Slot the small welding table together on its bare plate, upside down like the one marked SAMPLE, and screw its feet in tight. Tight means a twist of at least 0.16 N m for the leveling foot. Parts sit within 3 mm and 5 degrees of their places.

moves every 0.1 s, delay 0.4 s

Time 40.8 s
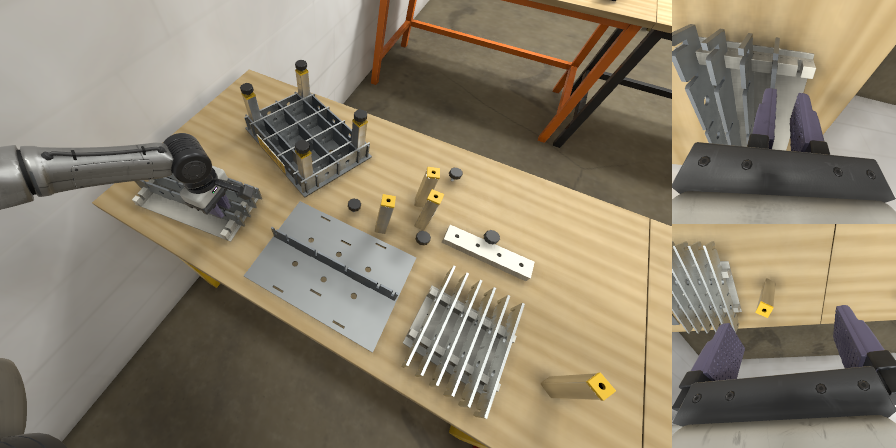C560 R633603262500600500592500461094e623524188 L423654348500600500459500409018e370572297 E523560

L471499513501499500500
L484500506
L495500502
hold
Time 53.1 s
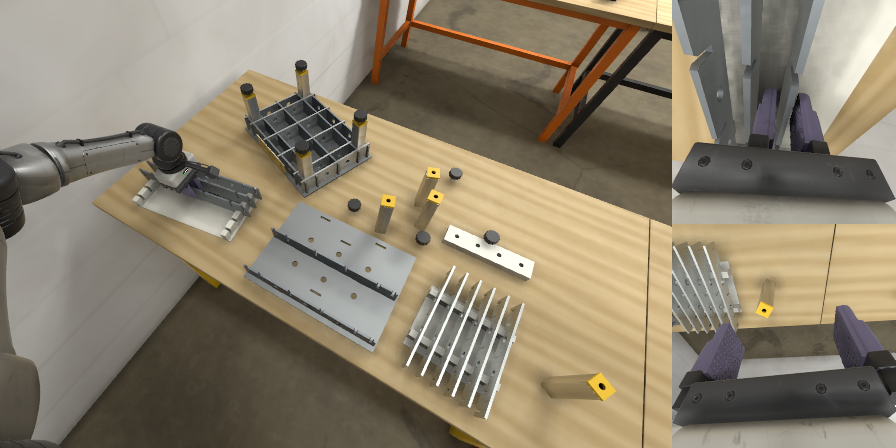C560 R633602262500600500592500461094e623524188 L398667370500600500462500407018e377579303 E523560

hold
hold
hold
hold
hold
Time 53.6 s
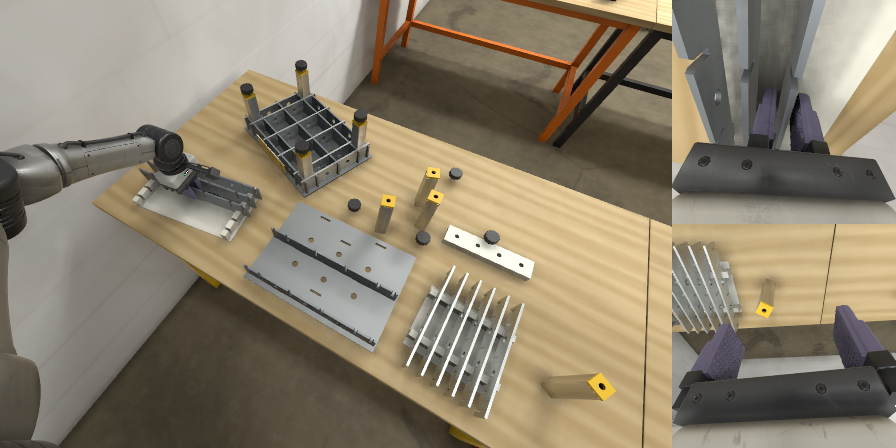C560 R633602262500600500592500461094e623524188 L398668370500600500462500407018e378579303 E523560

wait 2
L500483500
L501466499
L503452500e486478491
L509450498e488477492
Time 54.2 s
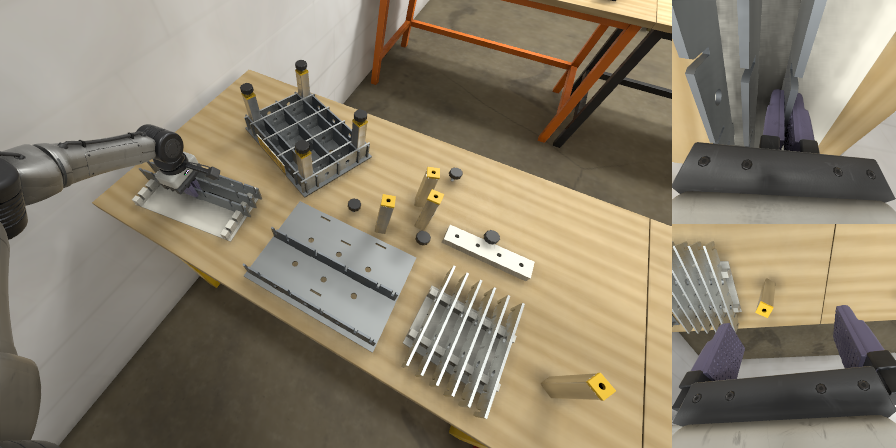C560 R633602262500600500592500461094e623524188 L398668370500600500462500407005e378579303 E523560

L527464493
L543483487500501500500
L552496484500502500500
L552500483500503499500e512497510
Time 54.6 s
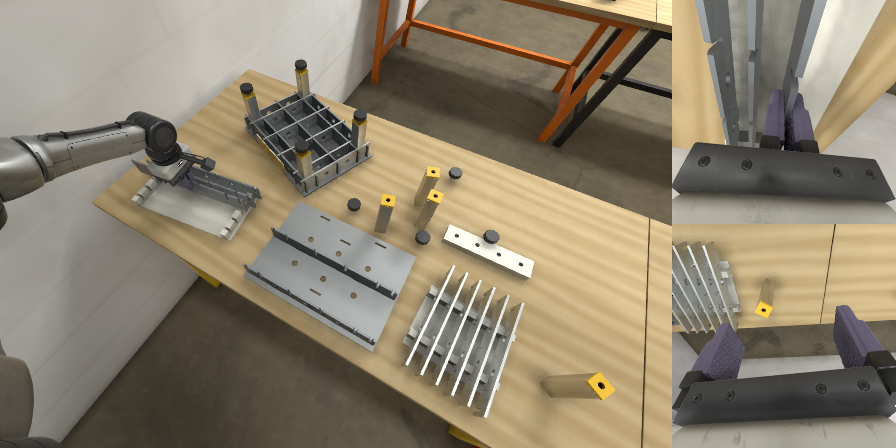C560 R633602262500600500592500461094e623524188 L399656369500600500462500407005e374574301 E523560

L550501484e515498512
L550500484500502499500e518498514
L551500484500502500500e522498514
L551500484500502500500e525498516
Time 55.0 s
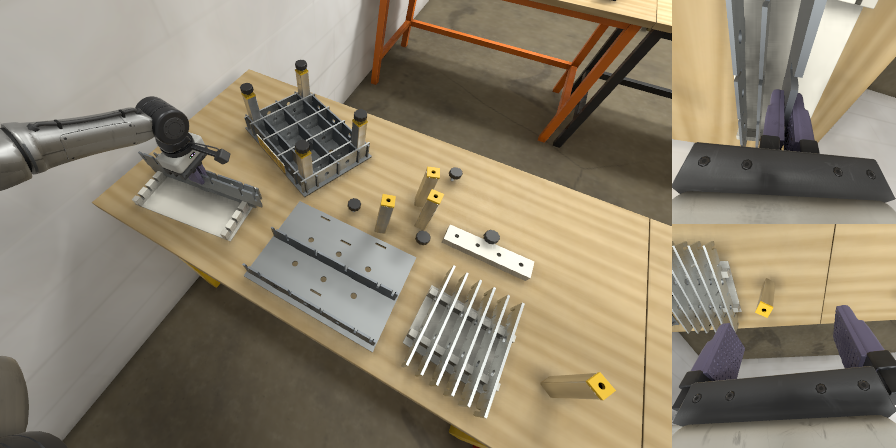C560 R633602262500600500592500461094e623524188 L415647364499600500461500408005e374570301 E523560

L551500484499502500500e527499516
L550500483500502499500e527501515
L551500483500503499500e531500515
L551501483e533501515
